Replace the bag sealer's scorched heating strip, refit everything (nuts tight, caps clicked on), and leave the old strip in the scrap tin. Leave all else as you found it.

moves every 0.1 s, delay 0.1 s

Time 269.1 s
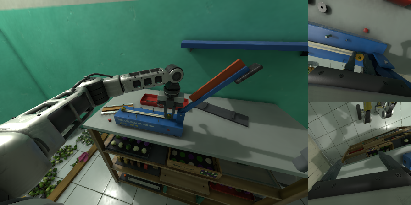C534 R584554269500600500408500538110e624513210 L518586347500600500597500474022e450539326

L500500499500503500500
hold
L500500500500503500500
L500500500500510500500
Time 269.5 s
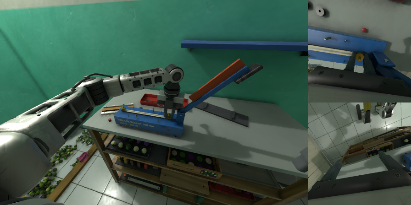C534 R584554269500600500408500538110e624513210 L518586347500600500595500470023e450539326

L500500500500518500500
L500500500500522500500
L500500500500521500500
L500500500500514500500
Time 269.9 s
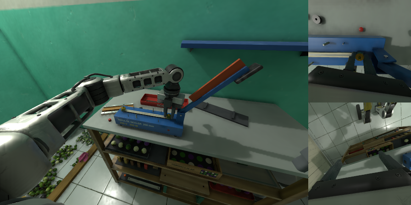C534 R584554269500600500408500538110e624513210 L518586347500600500587500451024e450539326

hold
hold
L500500500500500500510
hold
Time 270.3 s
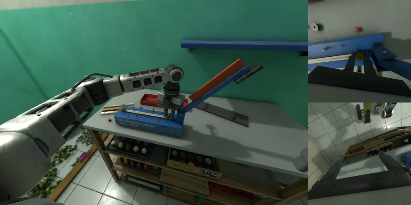C534 R584554269500600500408500538110e624513210 L518586347500600500581500441024e450539326

hold
hold
L500500500500497500500e498495500
L500500500500479500500e499497500
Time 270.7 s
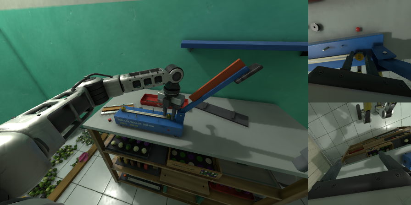C534 R584554269500600500408500538110e624513210 L518586347500600500581500441034e450539326

L499500500500459500500
L500500500500449500500
L500500500500447500500
L500500500500446500500
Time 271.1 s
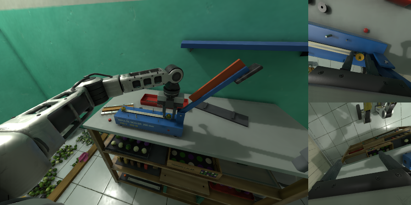C534 R584554269500600500408500538110e624513210 L518586347500600500599500487034e450539326

L500500500500446500500e499498500
L500500500500447500500
L500499500500447500500
L500500500500447500500
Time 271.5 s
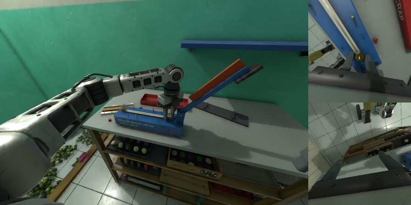C534 R584554269500600500408500538110e624513210 L518586347500600500579500561034e450539326

L500500500500447500500
L500500500499447500500
L500500499499447500500
L500501500500447500500e500501500
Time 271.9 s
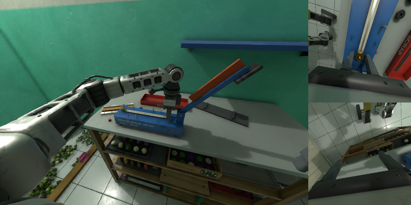C534 R584554269500600500408500538110e624513210 L518586347500600500513500599034e450541326

L501500500500447500500
L500499500500447500500
L500500500500450500500
L500501500500468500500
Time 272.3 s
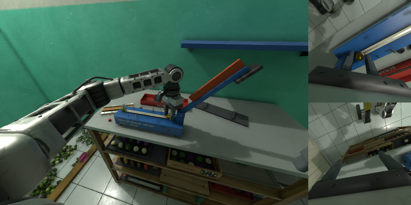C534 R584554269500600500408500538110e624513210 L518586347500600500439501579034e450542326

hold
L500500500
hold
L500500500500500500466
